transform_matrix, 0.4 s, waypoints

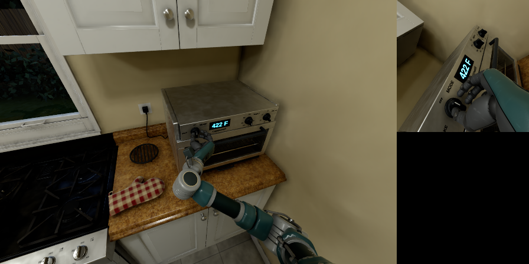R 595 -137 1239, 100 10 0, 10 -100 -2, 19, tips 19 32 123, 23 69 126, 1 63 123, -10 40 66, -21 39 59. Base. Head -14 37. Camera 134 -24 1616, 77 -19 -61, -25 -97 0
matrix: 0.003 0.098 0.995 0.595 -0.015 -0.995 0.098 -0.137 1.000 -0.016 -0.002 1.239; gripper: 0.019; thumb: 0.019 0.032 0.123; index: 0.023 0.069 0.126; middle: 0.001 0.063 0.123; ring: -0.010 0.040 0.066; little: -0.021 0.039 0.059
base: 0.000 0.000 0.000
head: -0.248 0.651

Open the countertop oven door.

matrix: 0.004 0.095 0.996 0.573 -0.011 -0.995 0.095 -0.141 1.000 -0.011 -0.003 1.239; gripper: 0.031; thumb: 0.015 0.024 0.124; index: 0.024 0.070 0.126; middle: 0.005 0.069 0.125; ring: -0.010 0.040 0.065
base: 0.000 0.000 0.001
